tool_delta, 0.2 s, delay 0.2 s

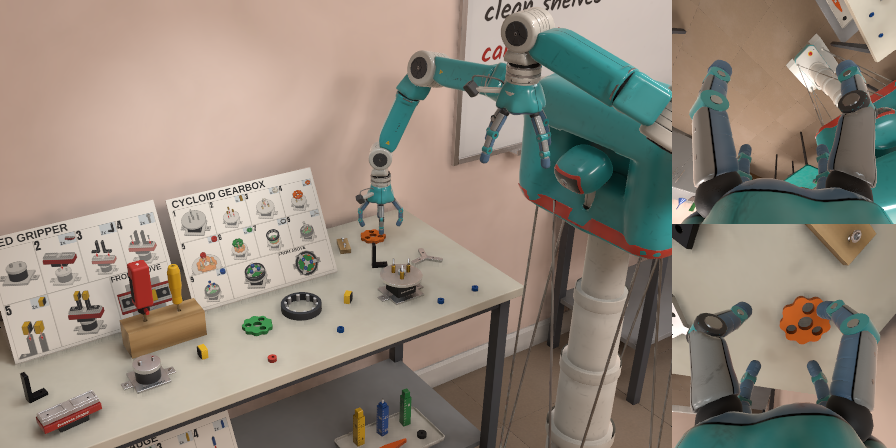R 119 1087 2140, 1 100 -1, 1 1 100, 90, tips 0 -52 124, 52 0 123, 0 52 123, -52 0 123. L 317 544 1357, 0 100 0, -51 0 86, 126, tips 0 73 123, 73 0 123, 0 -73 123, -73 0 123. Base. Camera 1151, -1 45 89, 100 1 0

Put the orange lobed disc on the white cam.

R519521514500501504501t500500500i500500500m500500500r500500500 L500500500 B500500500
